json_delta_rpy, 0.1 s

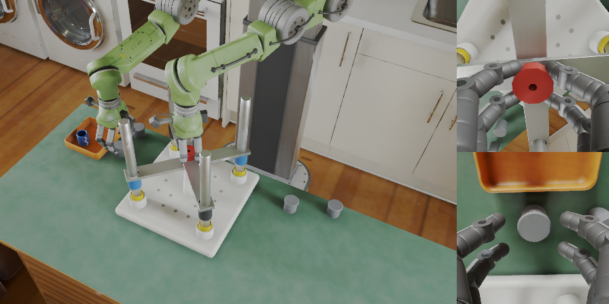R 522 -276 63, 0 0 -100, -100 0 0, 55, tips 18 -35 146, 18 36 146, -18 36 146, -18 -36 147. L 565 -2 193, 0 0 -100, -78 -63 0, 23, tips 19 20 146, 18 -19 146, -18 -20 146, -18 20 145. Base. Camera 1264 419 1081, -62 -27 -74, -44 90 4

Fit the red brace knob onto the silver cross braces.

{"left": {"rotation": {"roll": 0.0, "pitch": 0.0, "yaw": 4.4}, "grip": 0.22, "thumb": {"thumb_x": -0.5, "thumb_y": 2.5, "thumb_z": 0.0}, "index": {"index_x": 0.0, "index_y": -3.4, "index_z": 0.0}, "middle": {"middle_x": 0.0, "middle_y": -3.0, "middle_z": 0.0}, "ring": {"ring_x": 0.0, "ring_y": 2.9, "ring_z": 0.0}}}
